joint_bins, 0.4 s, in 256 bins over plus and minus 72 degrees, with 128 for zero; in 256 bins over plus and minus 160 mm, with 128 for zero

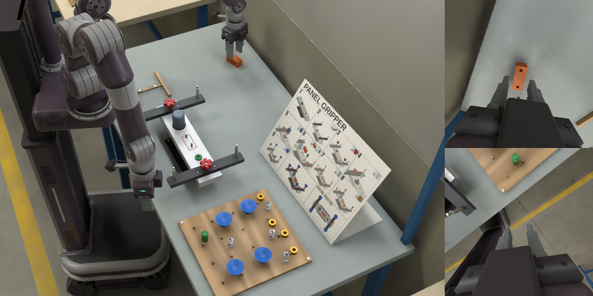R joints 60 11 41 109 1 19 -56, 211 -449 165, 1 0 -100, -10 -100 0, 33. L joints 16 63 21 58 0 38 -67, 538 326 46, -1 0 -100, -77 -63 1, 40. Torso joints 815. Base. Camera 321 -1416 1448, 7 66 -74, 100 -10 0

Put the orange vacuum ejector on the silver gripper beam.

128 128 128 128 128 128 128 89 128 130 128 127 128 126 129 110 128 128 128 128
